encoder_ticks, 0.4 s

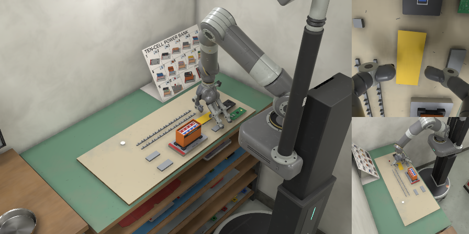R joints -34 46 -39 122 47 38 117, 505 3 48, 0 0 -100, -99 -10 0, 43, tips 0 -34 157, 30 125 157, 0 32 161, -30 125 157. Torso joints 860. Base. Camera -597 1073 1278, 61 -48 -63, -63 -78 0
1657,2568,1605,3432,2582,2481,3383,43,0,-34,157,30,125,157,0,32,161,-30,125,157,860,0,0,2048

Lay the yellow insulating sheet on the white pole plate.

1675,2603,1630,3422,2632,2460,3385,43,0,-35,158,30,124,157,0,32,160,-30,125,157,860,0,0,2048
